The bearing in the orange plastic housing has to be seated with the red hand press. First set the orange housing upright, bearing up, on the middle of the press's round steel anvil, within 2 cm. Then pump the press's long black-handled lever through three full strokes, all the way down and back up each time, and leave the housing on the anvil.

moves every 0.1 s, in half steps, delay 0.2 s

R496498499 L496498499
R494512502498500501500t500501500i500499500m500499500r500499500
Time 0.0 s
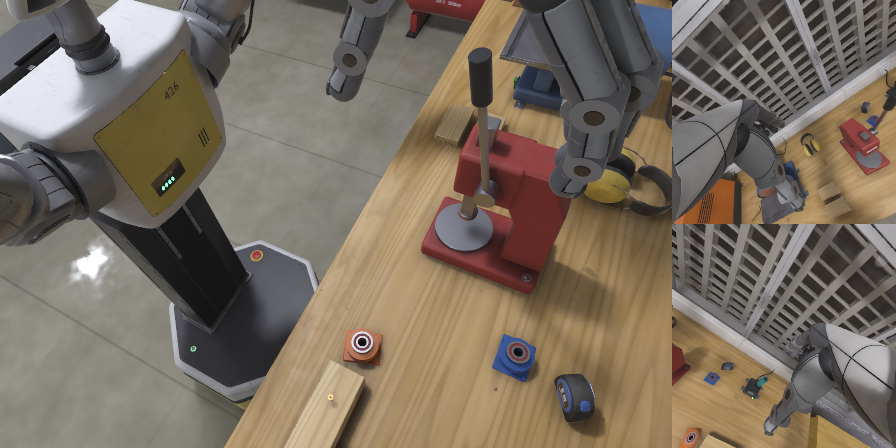C557 R507540295500600500589500454104t509490633i525612635m507613635r489613631e414543292 L544539429500600500412500547104t509510633i525388635m506387635r489387631e478552483

R492534507494498502500
R490562514490496503500
R487584519489494504500
R484598522487494504500e478524457
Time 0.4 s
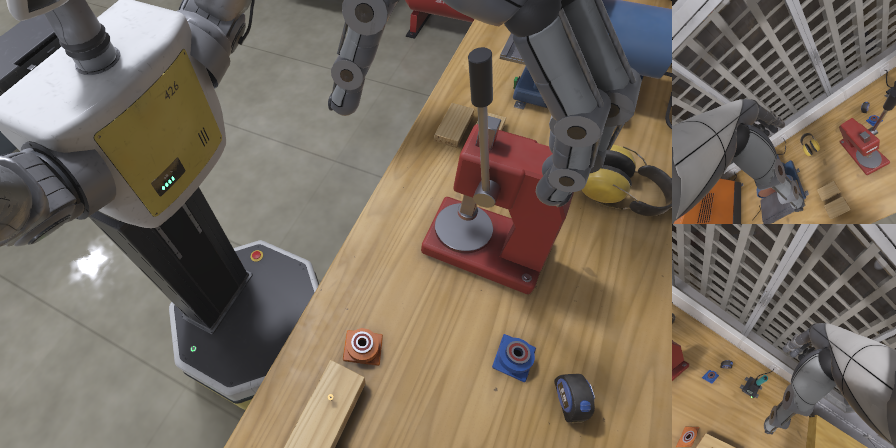C557 R507543295499600498589500454104t509491633i525611635m507612635r489612631e413544290 L544539430500600500412500547104t509510633i525388635m506387635r489387631e478552483

R483604524487494504500e480522462
R483604526487494506500e488522468
R485604526487494506500e498524473
R486602523487494506500e502524479
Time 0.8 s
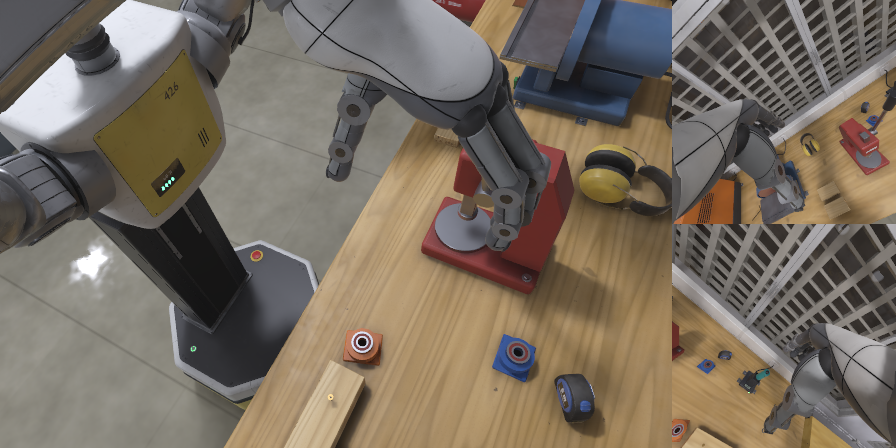C557 R504566300497599486591497458104t509491633i525611635m507612635r489612631e408549281 L544539429500600500412500547104t509510633i525388635m506387635r489387631e478552483

R486604523487492506500e507524481
R484604524485492505500
R484606524485494505500
R483604526487494506500
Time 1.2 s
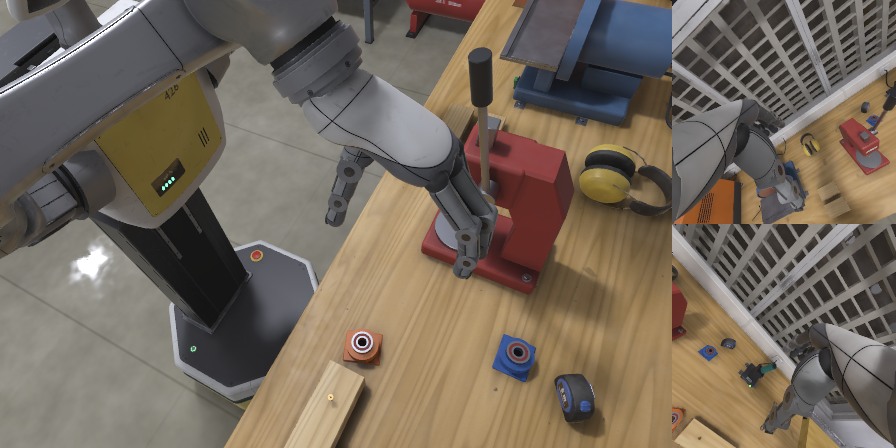C557 R501588305494597476593497463104t509491633i525611635m507612635r489612631e407553276 L544539429500600500412500547104t509510633i525388635m506387635r489387631e478553483

R485604526487494506500e530522497
R485604526485494505500e536522501
R485606526485494505500e543526503
R484606524485494507500e550530505
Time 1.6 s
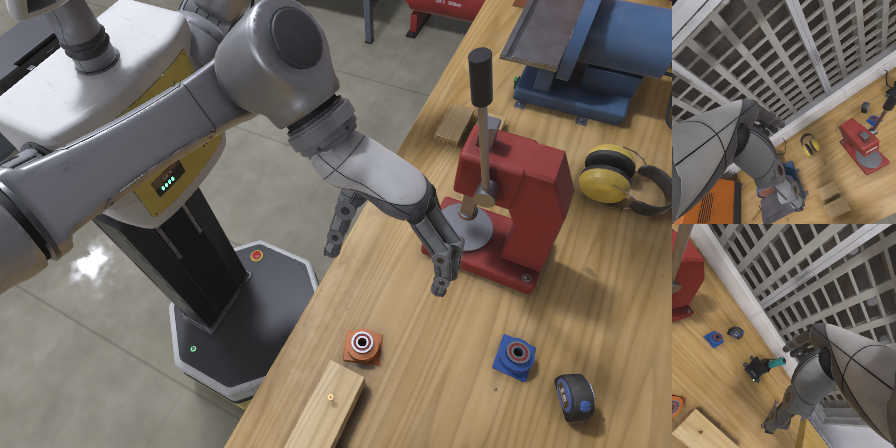C557 R498610310491593465595497468104t509491633i525611635m507612635r489612631e412558274 L544539429500600500412500547104t509510633i525388635m506387635r489387631e478552483

R484606524485494507500e556534510
R484606524487494504500e559538513
R485606526487494504500
R485606526485494505500
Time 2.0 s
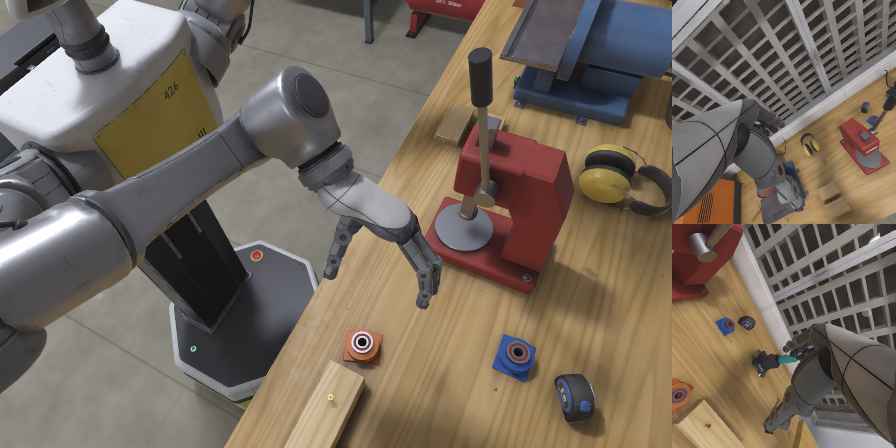C557 R496630314489589455596497472104t509491633i525611635m507612635r489612631e421564276 L544539429500600500412500547104t509510633i525388635m506387635r489387631e478552483

R485606526485492507500
R484606524485492507500e570558530
R484606524487494504500e568558537
R484606524487494504500
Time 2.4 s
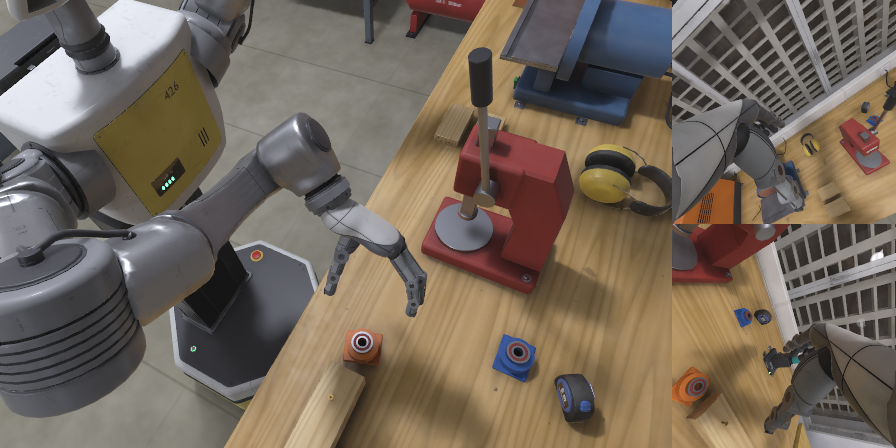C557 R493655320489582444597498477104t509491633i525611635m507612635r489612631e436574280 L544539429500600500412500547104t509510633i525388635m506387635r489387631e478552483

R484604524485494505500
R486594521487494504500
R487582519489494504500
R487562512492496502500e532548528
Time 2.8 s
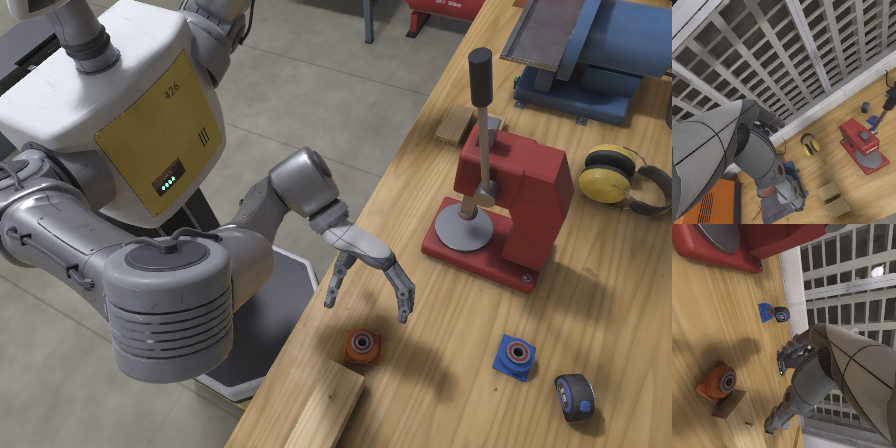C557 R491674324488576436598499481104t509491633i525611635m507612635r489612631e450587289 L544539429500600500412500547104t509510633i525388635m506387635r489387631e478552483

R490542509494498502500
R494522506
R496510501
hold
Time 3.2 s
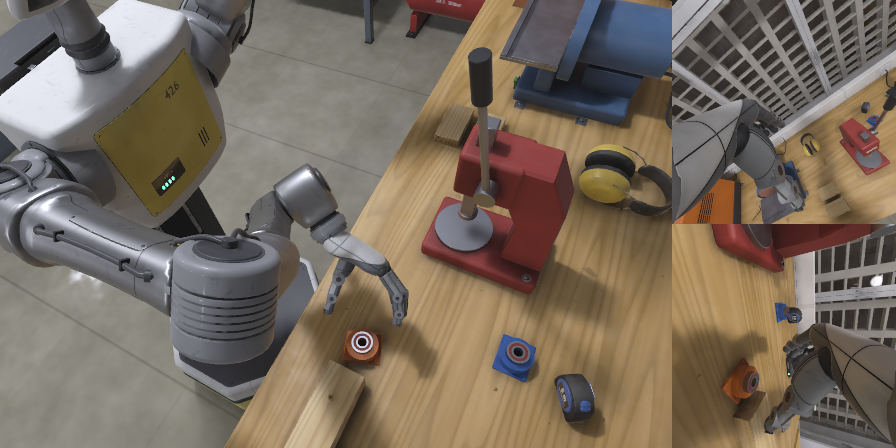C557 R489688327489571431599500484104t509491633i525611635m507612635r489612631e458598295 L544539429500600500412500547104t509510633i525388635m506387635r489387631e478552483

hold
hold
hold
hold
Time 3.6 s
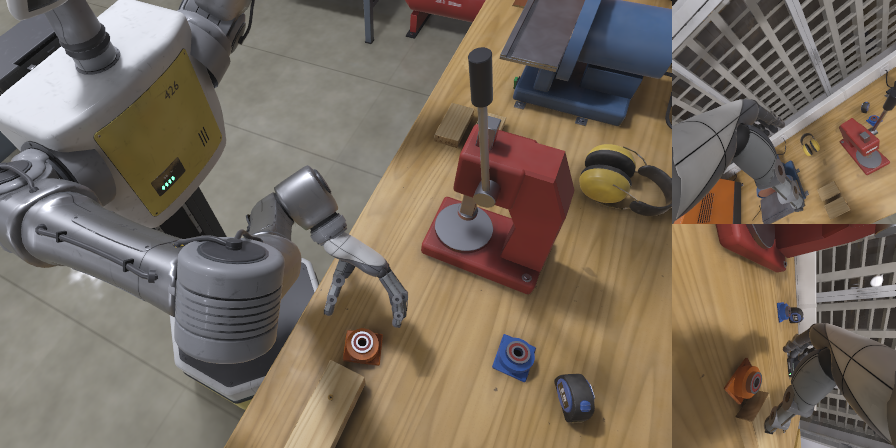C557 R489690327489571430599500484104t509491633i525611635m507612635r489612631e458599296 L544539429500600500412500547104t509510633i525388635m506387635r489387631e478552483

hold
R496496499
hold
R496498499
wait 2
R496522489t501504501i500496501m500498500r500498500
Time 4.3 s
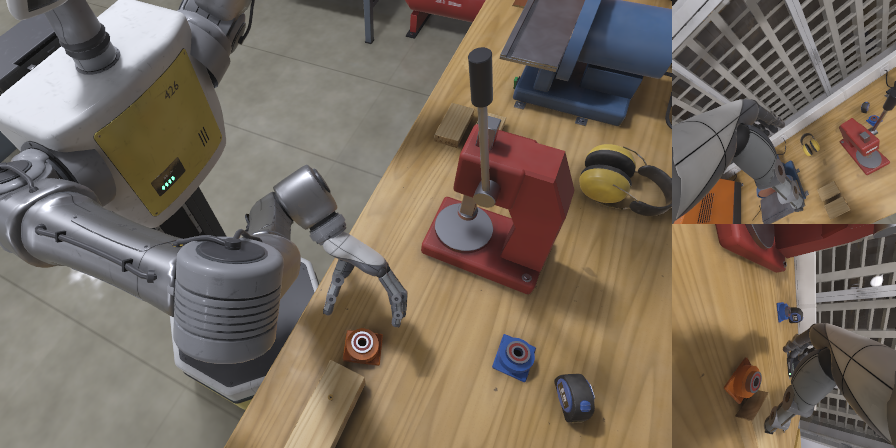C557 R489689327489571430599500484104t509491633i525611635m507612635r489612631e458599296 L544539429500600500412500547104t509510633i525388635m506387635r489387631e478552483

R495546478500498500500t501508501i500493501m500495500r500495500
R493562471t502510500i500490500m500491500r500491500
R492566469t502511500i500489500m500490500r500490500e500542487
R493556473499500498500t502510500i500490500m500489500r500489500
R494540481t502510500i500490500m500489500r500489500
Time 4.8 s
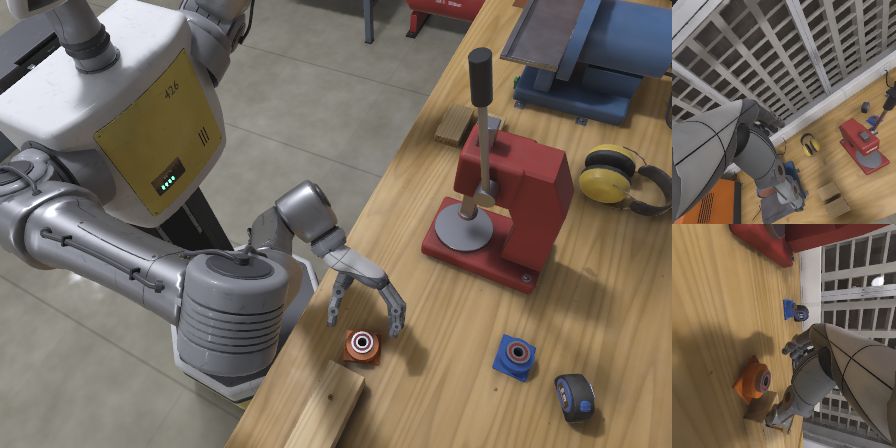C557 R488697324489571430599500485090t510499634i525604636m506607635r489607631e458605293 L544539429500600500412500547104t509510633i525388635m506387635r489387631e478552483

R494524489t502510500i500490500m500489500r500489500
R496510495t502511500i500490500m500489500r500489500
R497502497t502510500i500490500m500489500r500489500
Rt500503500i500500499m500495500r500495500
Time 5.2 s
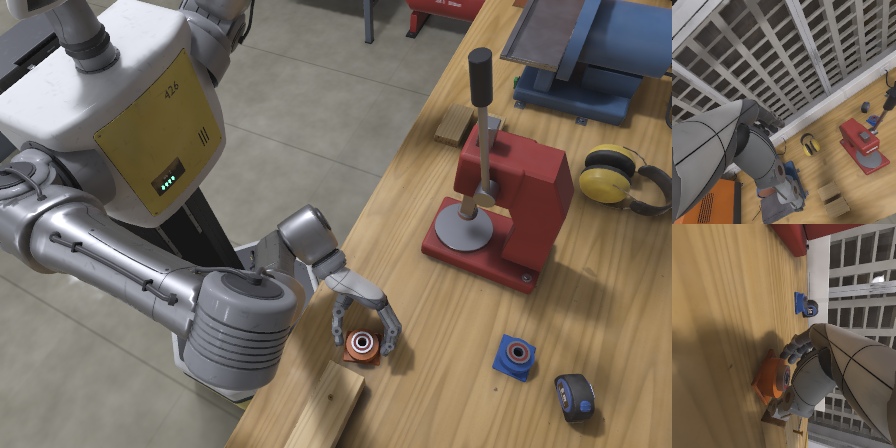C557 R487707319489570430599500485064t512511634i525590636m506593635r489593631e458612292 L544539429500600500412500547104t509510633i525388635m506387635r489387631e478552483

Rt500497500i500501500m500495500r500495500
Rt501514498i499491499m500497499r500497500
Rt502531494i499481498m500492498
Rt504544487i498475495m500489497
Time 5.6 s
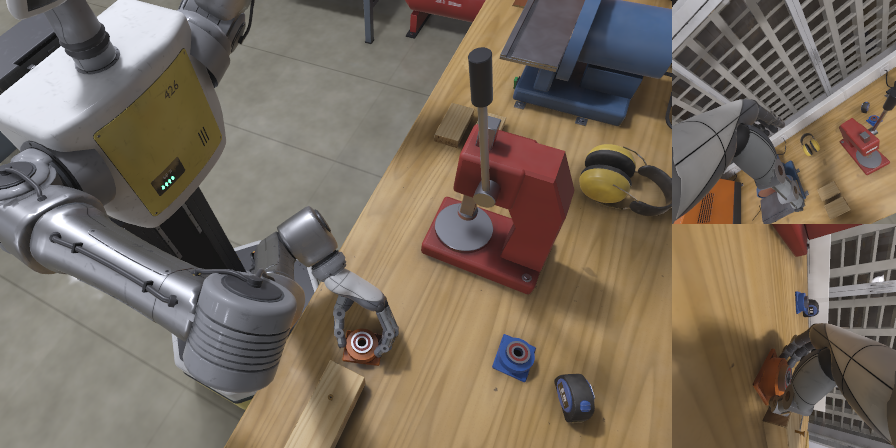C557 R487707319489571430599500485056t513514634i525588635m506585636r489583631e458612292 L544539429500600500412500547104t509510633i525388635m506387635r489387631e478552483

Rt504541488m500488497
Rt504542487i498472494m500486497r500497500
Rt504539488
Rt503536490i498475495m501490498
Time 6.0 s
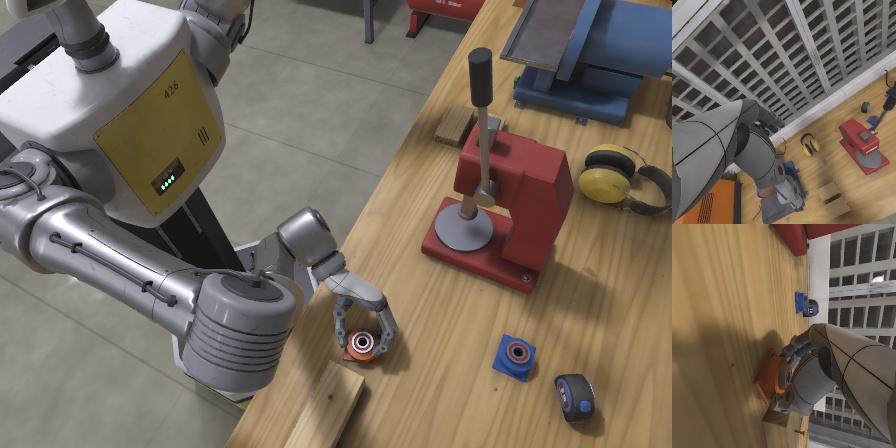C557 R487707319490571430599499485050t513519634i525587636m506583635r489581631e458612292 L544539429500600500412500547104t509510633i525388635m506387635r489387631e478552483

Rt502530492i497478495m501491498
Rt501525495i497481497m501493499
R497498499t501520496i498484497m501495499
R497476499t501518497i498485498m501496500
R499450503501498502500t500517497i498486498
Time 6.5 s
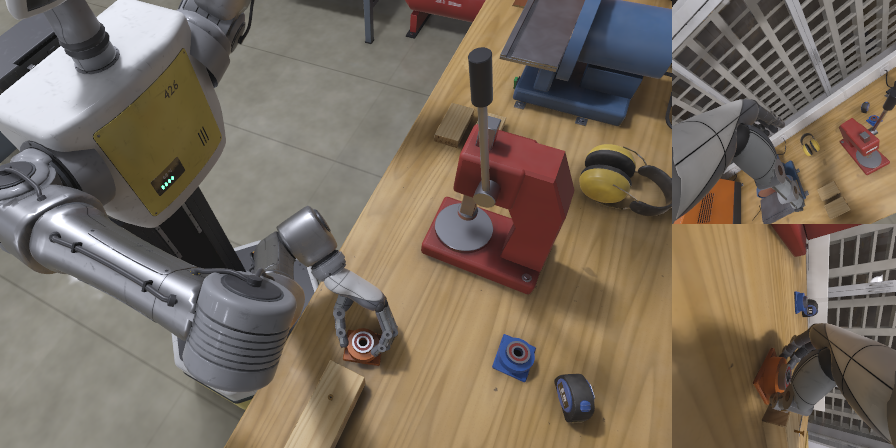C557 R487707319490570430599499485050t513518634i526587636m506582635r489578631e458612292 L544539429500600500412500547104t509510633i525388635m506387635r489387631e478552483

R504422513501492502500t501519496i498483497e490434501
R510408531500484500500t501523496i498481497m500495499e491422511
R519428553500474500500t501526494i497480496m500494498e500442519
R526460569500466500500t502527494i497479496m500493498e510470532
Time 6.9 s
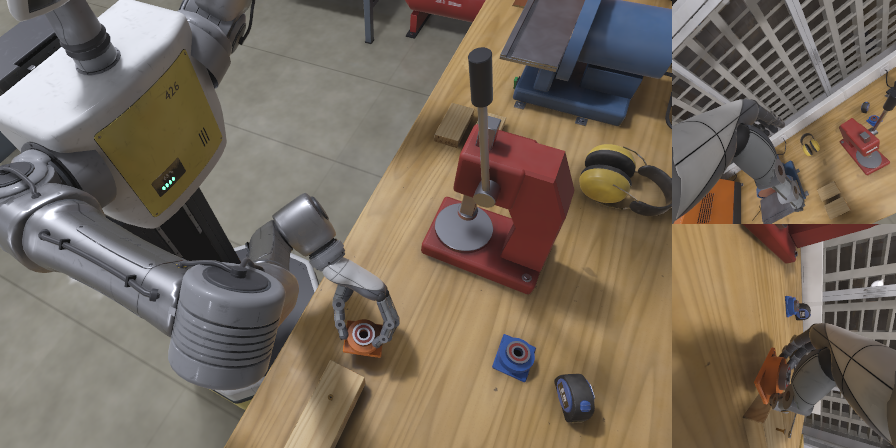C557 R489696321492571430599500489050t513518634i526587636m506582635r489578631e456604291 L544539429500600500412500547104t509510633i525388635m506387635r489387631e478552483

R530488574500460500500t502527494e516488539
R530498574500460500500t502528493
R529500573500460500500t502528493
R529500573501460497500t502528494
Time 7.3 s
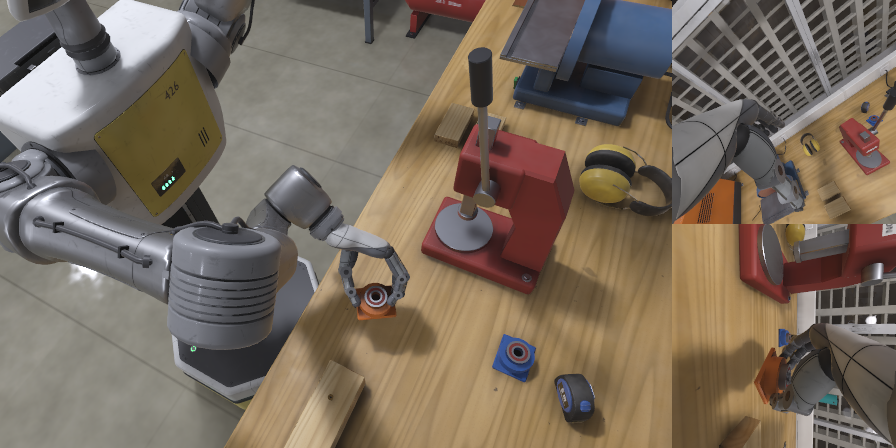C557 R495688335510570430599500514049t513518634i526586636m506582635r489578631e458596297 L544539430500600500412500547104t509510633i525388635m506387635r489387631e478553483

R530502574501458497500t501527494e513500527
R530502574502458499500t501526494e511498528
R532500574500458500500t501525495i498480497m500494499e509500522
R531502572502460499500t501523495i498481497e507504517
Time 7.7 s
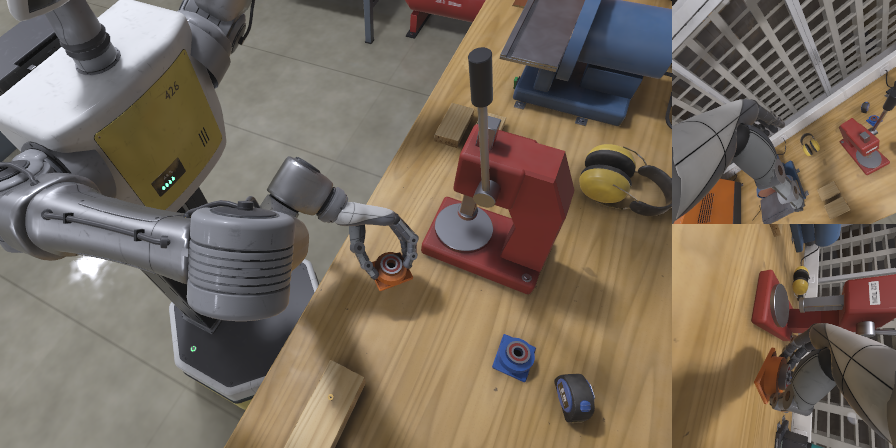C557 R503689351530570435591500542049t513519634i526586636m506582635r489578631e461596304 L544539429500600500412500547104t509510633i525388635m506387635r489387631e478552483

R531502572502460499500t501523496m501495499e507504515
R531502570502458499500t501522496i497482497e506506513
R531500570502458499500t501521496e506508513
R532500569502460499500t501521496e506510511
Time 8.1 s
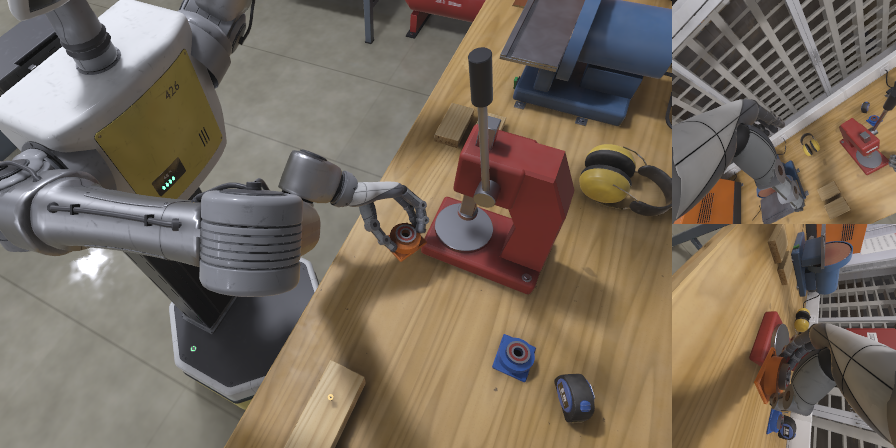C557 R510690367547570446575501566050t513518634i526587636m507582635r489578631e463596309 L544539429500600500412500547104t509510633i525388635m506387635r489387631e478552483

R528502562502464499500t501522496e506512511
R523500552502470499500t501523496i497481497
R515498535502478499500t501524495
R509498522502484499500t501524495
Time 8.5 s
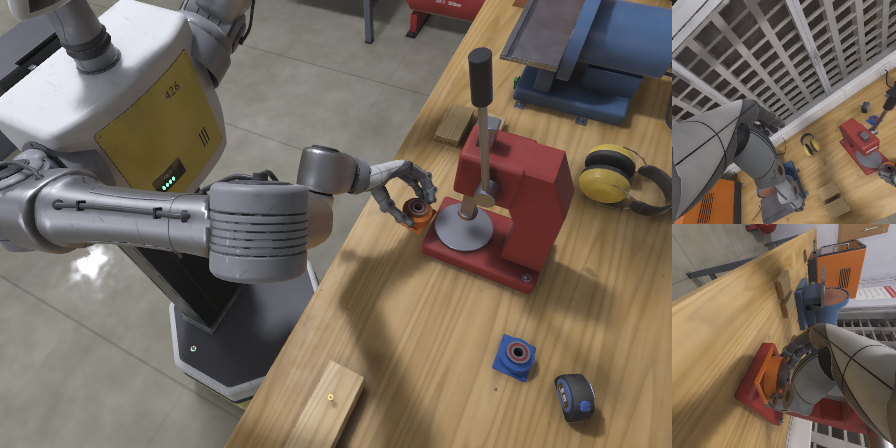C557 R518690382559570461555501584050t513518634i526587636m507582635r489578631e465596313 L544539429500600500412500547104t509510633i525388635m506387635r489387631e478552483

R504498511t501524495
R501498504t501524495i497480497
Rt501524495
R498498501t501524495
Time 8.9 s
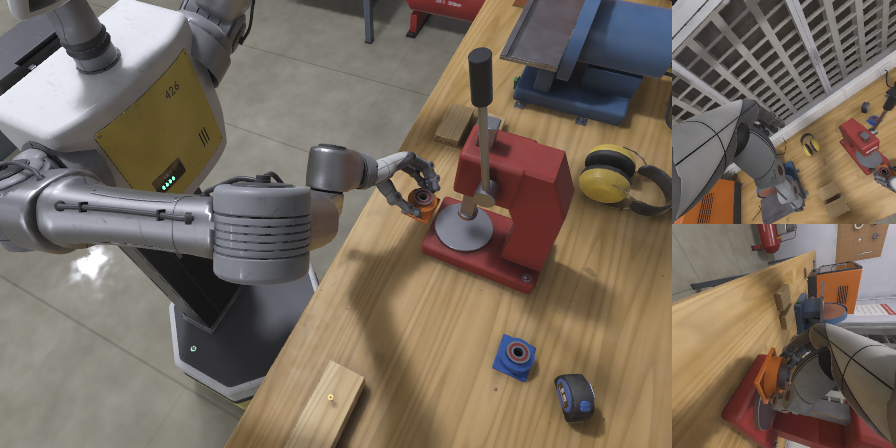C557 R520690386563570467547500588050t513518634i526587636m507582635r489578631e465598313 L544539429500600500412500547104t509510633i525388635m506387635r489387631e478552483

Rt501524495
Rt501524495
R499498498t501524495
R512502490501498497500t501524495
R528506481502498493500t501524495
R538508473502500493500t501524495
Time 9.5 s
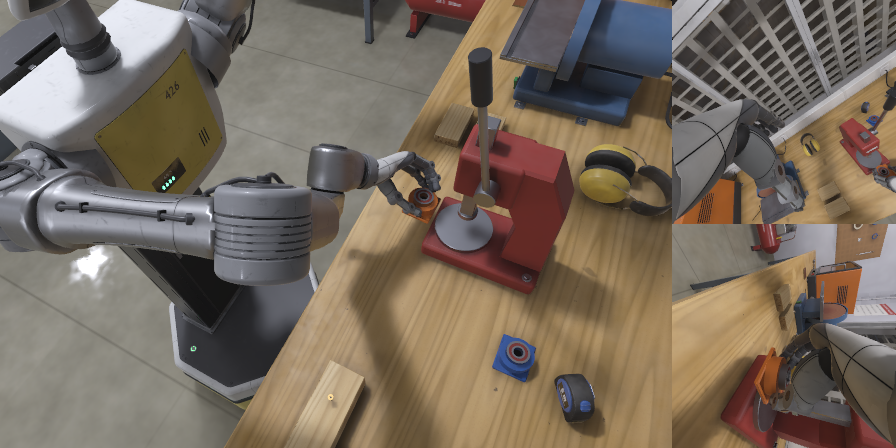C557 R520690387563570467547500588050t513518634i526587636m507582635r489578631e465598313 L544539429500600500412500547104t509510633i525388635m506387635r489387631e478552483

R542508472502500493500t501524495e499526484
R544504474t501524495e499518490
R545502475501500496500t501524495
R543498476t501524495
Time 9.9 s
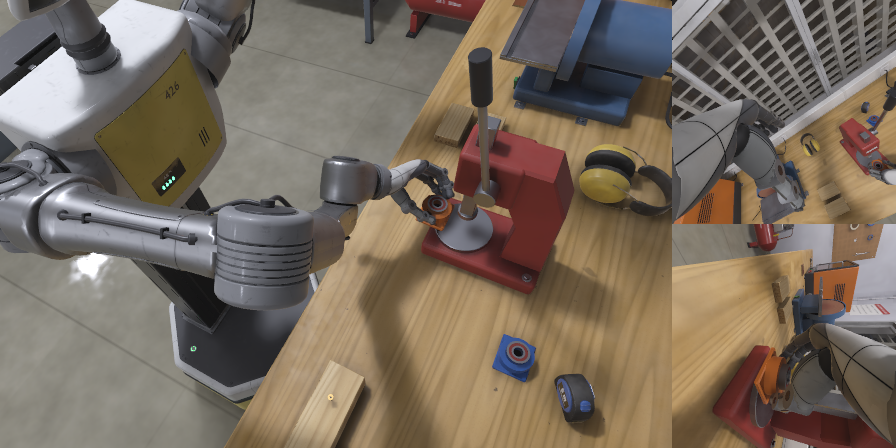C557 R528692382566568468546497589050t513518634i526587636m507582635r489578631e465603309 L544539429500600500412500547104t509510633i525388635m506387635r489387631e478552483

R541498477t501524495
R530502482500500500500t501524495r500496499
R517508488t501524495r500496499
R505504494t501524495
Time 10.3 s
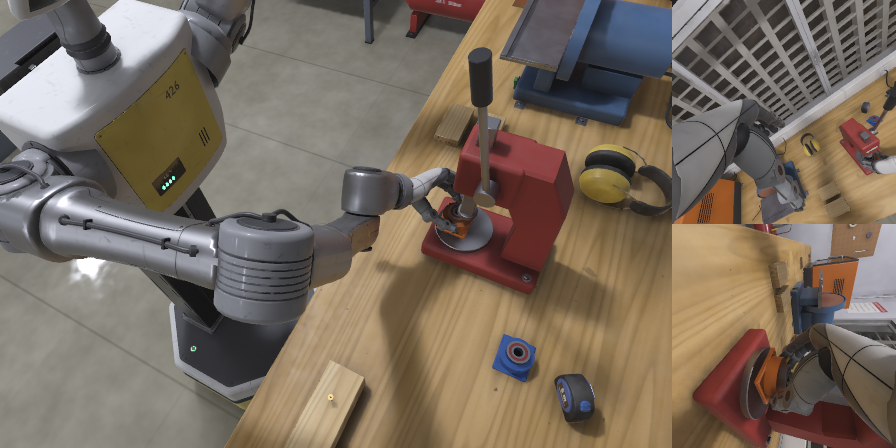C557 R538693377567567468546496589050t513518634i526587636m507582635r489578631e464606306 L544539429500600500411500547104t509510633i525388635m506387635r489387631e478552483

Rt501524495r500501500
Rt501524495m501494499
Rt501525495
R497500499t501519497i498485498m501496499
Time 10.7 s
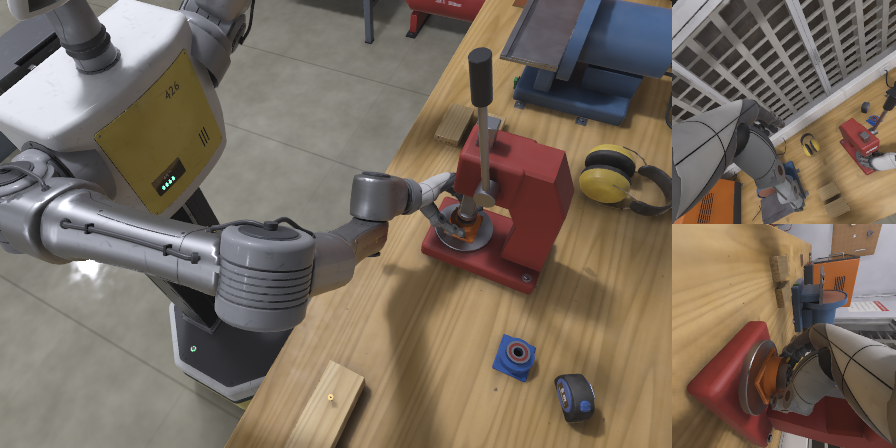C557 R540694376567567468546496589050t513518634i525587636m506582635r489575631e464608306 L544539429500600500412500547104t509510633i525388635m506387635r489387631e478552483

Rt500506500i499495500m500499500r500499500
Rt500499500i500501500m500501500r500499500
Rr500501500
Rt500499500i500501500m500502500
Rr500502500
Rt500497500i500502500m500504500r500503500
Rt499494499i499506499m501510500r500509500
Ri499507499m501512500r500513500
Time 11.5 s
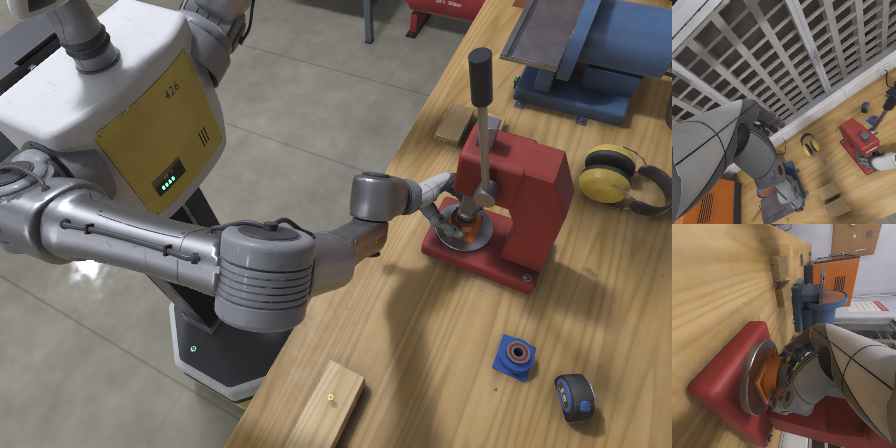C557 R540694376567567468546496589054t513516634i526589636m506583635r489577631e464608306 L544539429500600500412500547104t509510633i525388635m506387635r489387631e478552483

Rt499496500i499503500r500512500
Ri500499500m500502500
Ri500497500m500498500
R494496500i500497500
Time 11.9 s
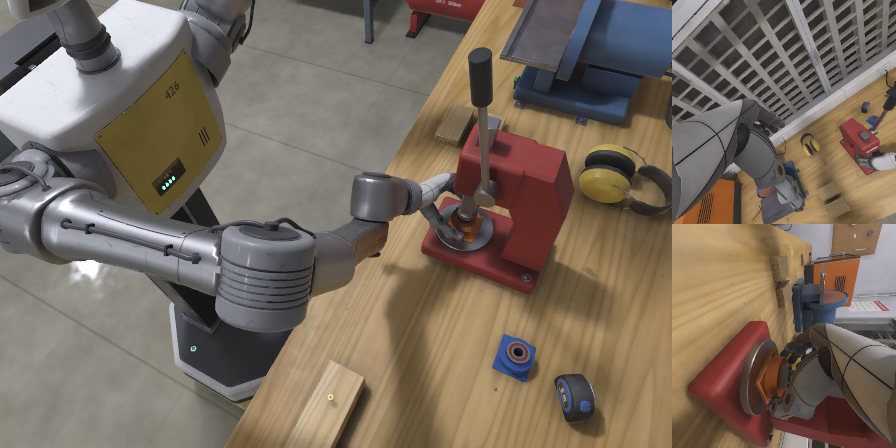C557 R541695376567567468546496589068t512510633i525595635m507594635r489589631e464608306 L544539429500600500412500547104t509510633i525388635m506387635r489387631e478552483

R476494510e502492508
R454490521e502480514
R431478532499498498500
R417466535500494494500
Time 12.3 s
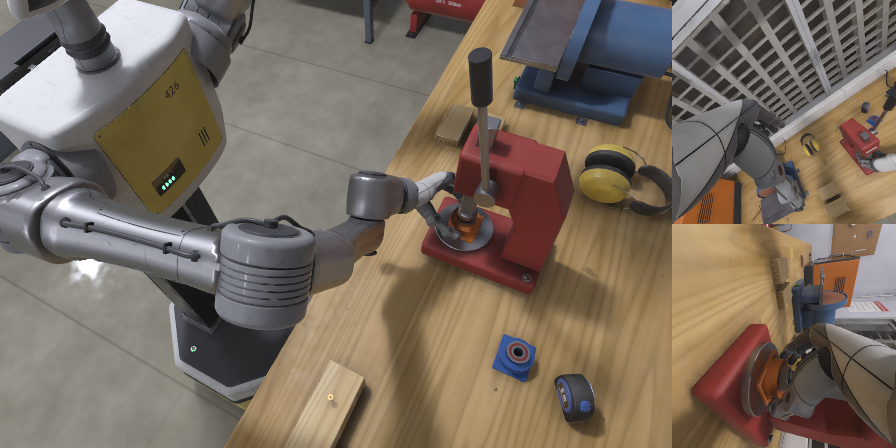C557 R538694377567567468546496589066t512510634i525592636m507592635r489592631e464607306 L544539429500600500412500547104t509510633i525388635m506387635r489387631e478552483

R429442514500486485500e486468475
R452424488498476480500e472462450
R474412470497472476500r500500501e460460433
R484412463498470473500e452472421
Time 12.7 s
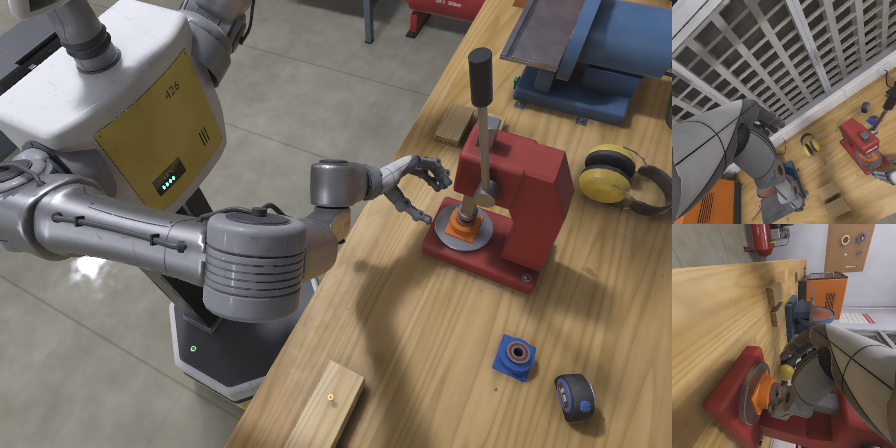C557 R523685382574562473539493592066t512510634i525592636m507592635r489592631e463601305 L544539430500600500412500547104t509510633i525388635m506387635r489387631e478552483

R490412461498470473500e446484414
R491412459498470473500e439490412
R492412461498470473500e436502415
R492412461498470473500e431516413
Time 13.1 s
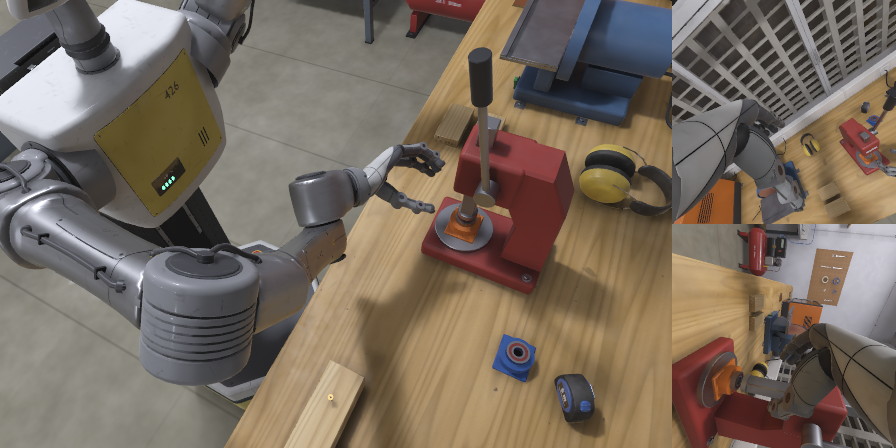C557 R521668377586549488520490597066t512510634i525592636m507592635r489592632e453594290 L544539429500600500412500547104t509510633i525388635m506387635r489387631e478552483

R491412459500470473500e426536412
R493416458500472475500e427564414
R497434463498478480500
R498452473497484484500e457588449
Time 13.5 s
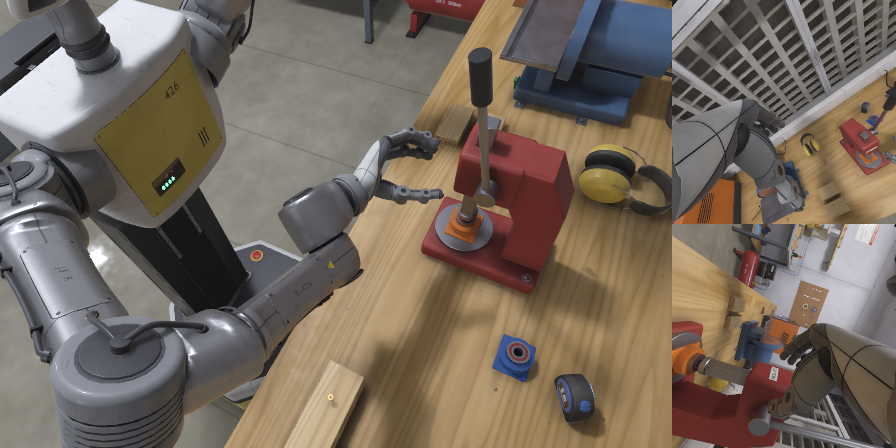C557 R520649370595531507496489599066t512510634i525592636m507592635r489592632e439596272 L544539429500600500412500547104t509510633i525388635m506387635r489387631e478552483

R496464487498486488500
R500466485499490490500
R499464477498490488500
R495444470499482484500
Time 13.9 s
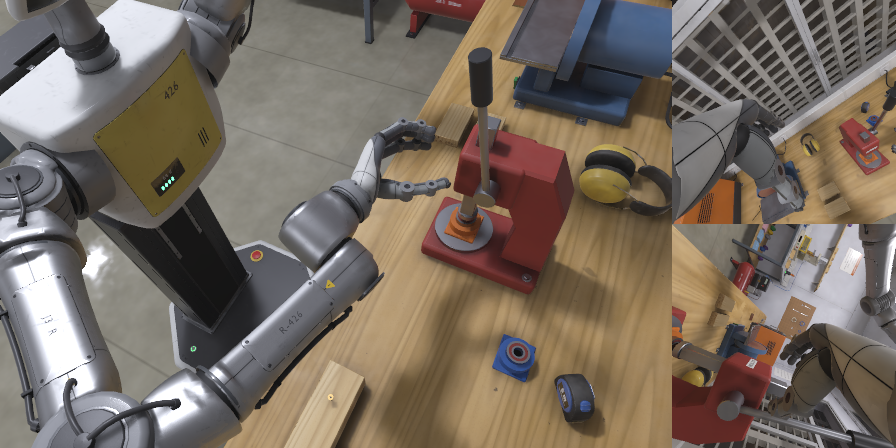C557 R519637365596519521480492598066t512510634i525592636m507592635r489592632e429613261 L544539429500600500412500547104t509510633i525388635m506387635r489387631e478552483

R492424463501476477500
R493412458502472472500
R494412462499470471500
R495412464499470471500
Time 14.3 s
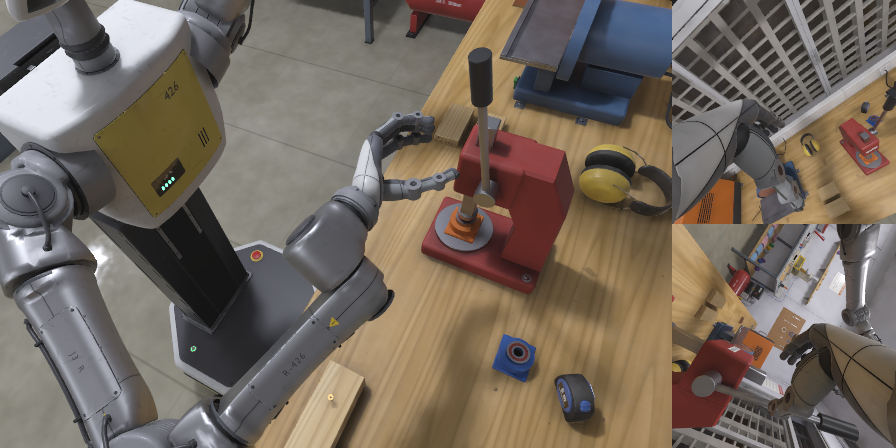C557 R519624359594508534466496594066t512510634i525592636m507592635r489592632e425647262 L544539429500600500412500547104t509510633i525388635m506387635r489387631e478552483

R496412468500472473500
R497422470501476477500
R497432476500480479500
R496448482502484485500
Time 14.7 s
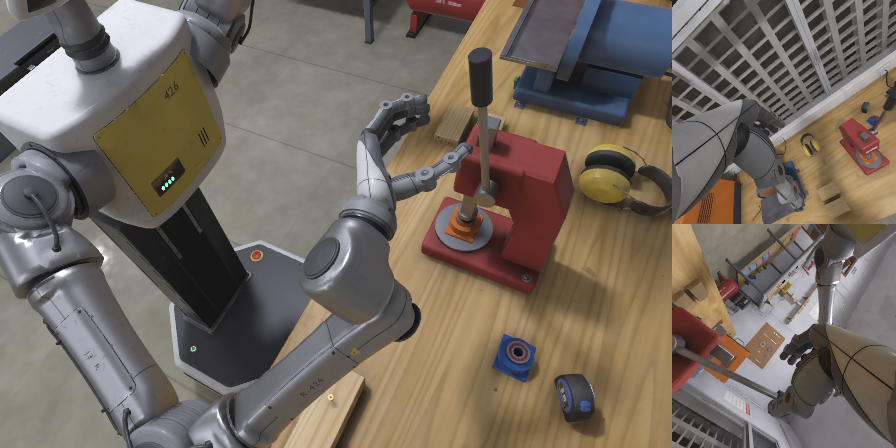C557 R517606352584491553447506585066t512510634i525592636m507592635r489592632e428654268 L544539429500600500412500547104t509510633i525388635m506387635r489387631e478552483

R497464490501490489500
R497480497
hold
hold
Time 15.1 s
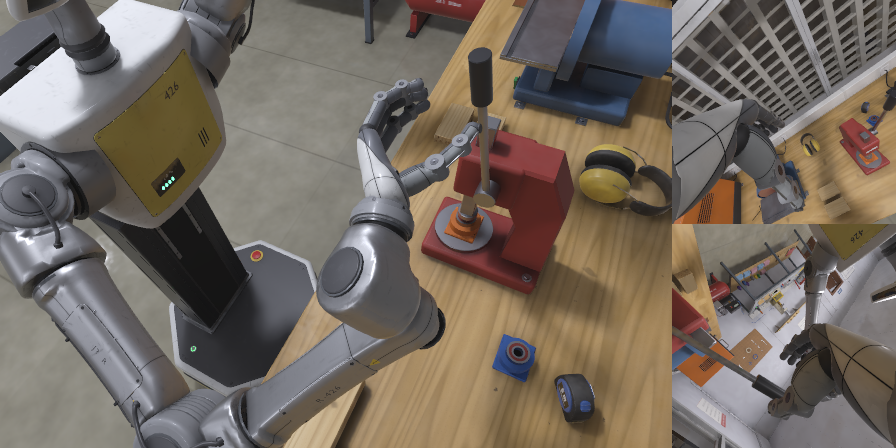C557 R517597349578484561440511579066t512510634i525592636m507592635r489592632e433651270 L544539429500600500412500547104t509510633i525388635m506387635r489387631e478552483

hold
R514496512t500502500i500499500m500498500r500499500
R532492528t501505500i500495500m500495500r500495500
R546488540
R551486543t501505500i500495500m500495500r500495500
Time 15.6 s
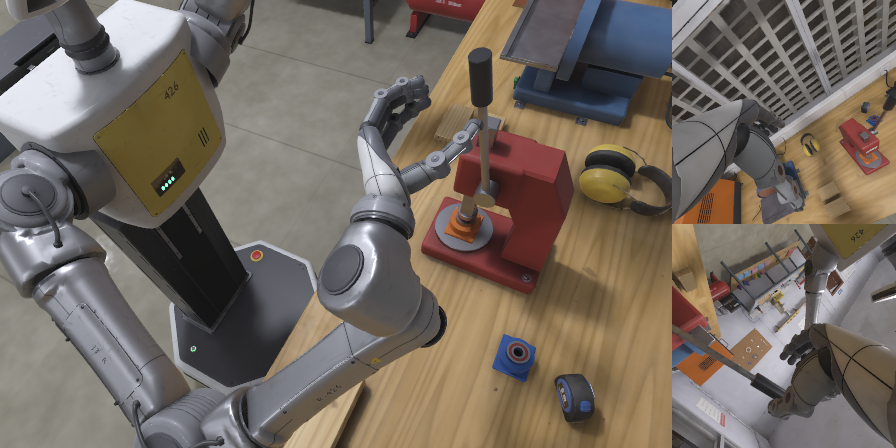C557 R518596349577483561440511579065t512510634i525591636m507592635r489592632e435650271 L544539429500600500411500547104t509510633i525388635m506387635r489387631e478552483

R546486538500500500500t501504500i500495500m500495500r500495500
R532490530t501504500i500495500m500495500r500495500
R521492519t501504500i500495500m500495500r500494500
R510494512t501504500i500495500m500496500r500494500
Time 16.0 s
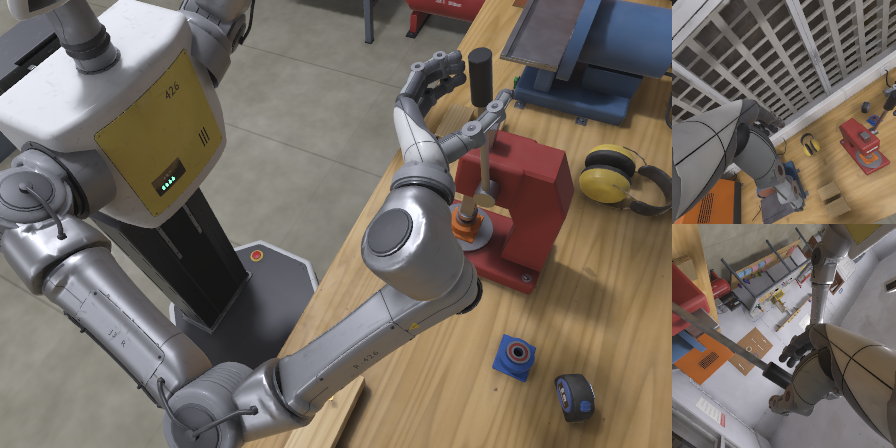C557 R529593358577483561440511579053t513516634i525585636m507585635r489585632e444646279 L544539429500600500412500547104t509510633i525388635m506387635r489387631e478552483

Rt501504500i500494500m500496500r500494500
R498498501t501504500i500494500m500496500r500494500
Rt501504500i500494500m500496500r500494500
Rt501504500i500494500m500496500r500494500
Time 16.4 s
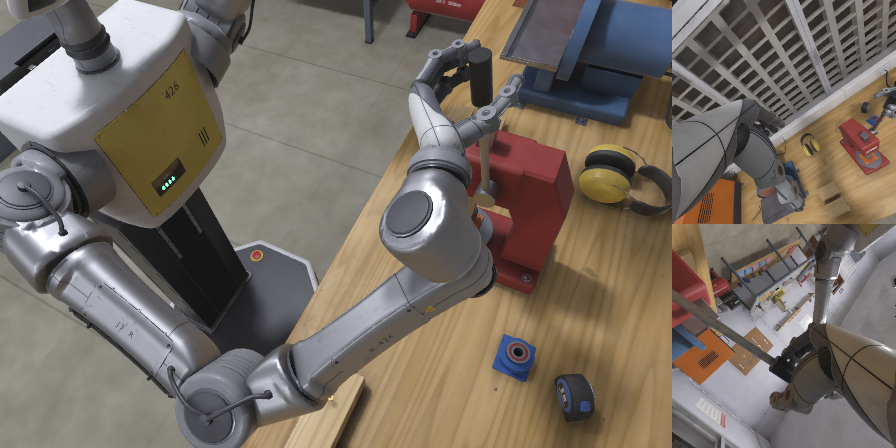C557 R532593361577483561440511579042t514521634i525579636m507580635r489578632e447644281 L544539429500600500412500547104t509510633i525388635m506387635r489387631e478552483

Rt501504500i500494500m500496500r500494500
Rt501504500i500494500m500496500r500494500
Rt501504500i500494499m500496500r500494500
Rt501504500i500494499m500496500r500494500
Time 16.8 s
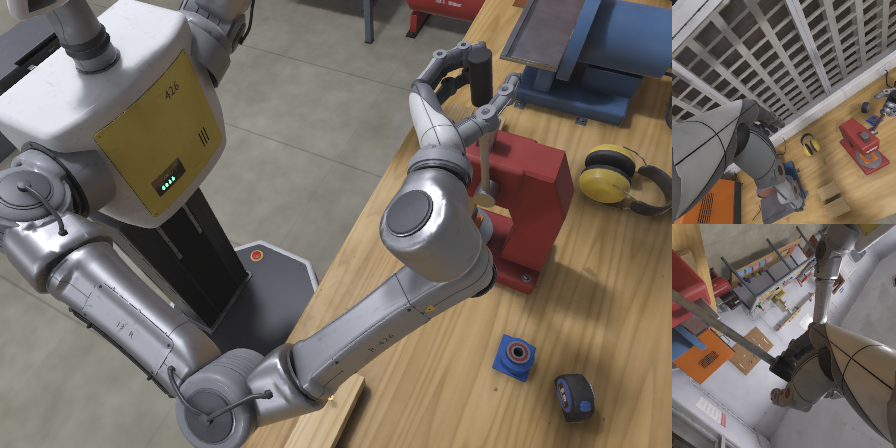C557 R533593361577483561440511579031t514525634i525571636m507575635r489571632e447644281 L544539429500600500412500547104t509510633i525388635m506387635r489387631e478552483

Rt501504500i500495500m500496500r500494499
Rt501504500m500496500r500494499
Rt501504500i500496500m500496500r500494500
Rt501504500i500495500m500496500
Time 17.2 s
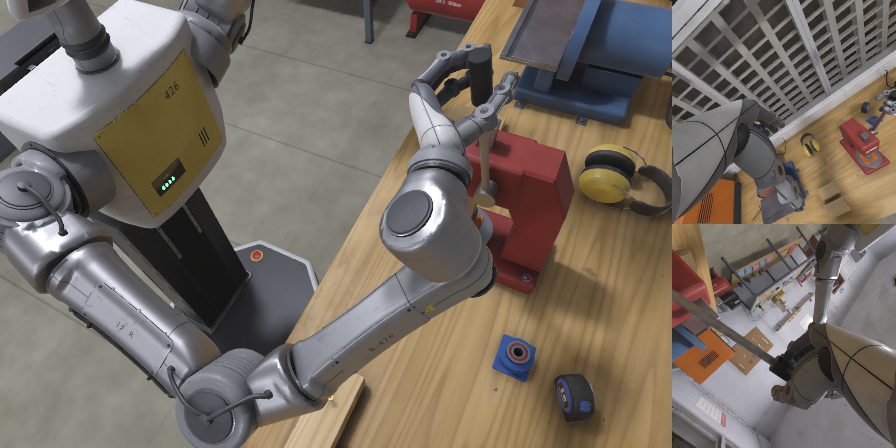C557 R533593361577483561440511579021t515530634i525564635m506570635r489563632e447644281 L544539429500600500411500547104t509510633i525388635m506387635r489387631e478552483

Rt501504500i500495500m500496500r500496500
R494498500499500498500t501504500i500501500m500496500
R486500502498500494500t501504500i500501499m500495500
R473504508494500487500t501504500m500495500
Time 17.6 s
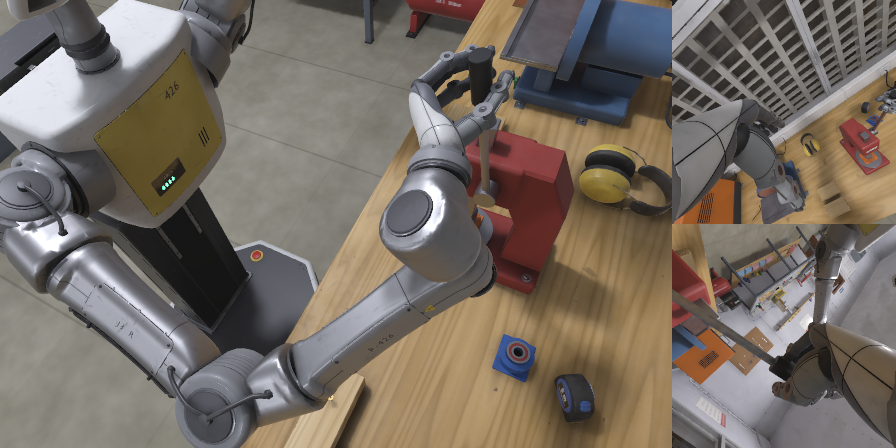C557 R533593361577483561440511579013t516534634i525561636m506565635r489558632e447644281 L544539429500600500411500547104t509510633i525388635m506387635r489387631e478552483

R450512522488500476500t500499500m500495500
R434520531484500469500m500495500
R427526536481498466500t501510497i499497499m500499499r500498499
R429530533481498466500t503527491i498488496m500496497r500497498
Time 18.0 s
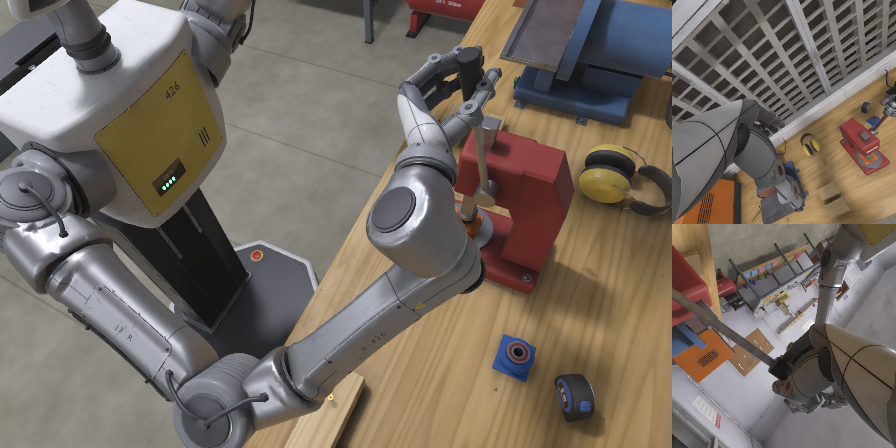C557 R528594363576479562442520579008t516536635i525561635m506559635r489556632e445646280 L544539429500600500412500547104t509510633i525388635m506387635r489387631e478552483

R434536531480498464500t505540482i497481491m499493495r500495498
R438542530481498466500t505537481i497481491m499492496r500493497
R439548527481498466500t503532483i496480490
R443552524483500466500t503530484i496481491r500493497e475542500
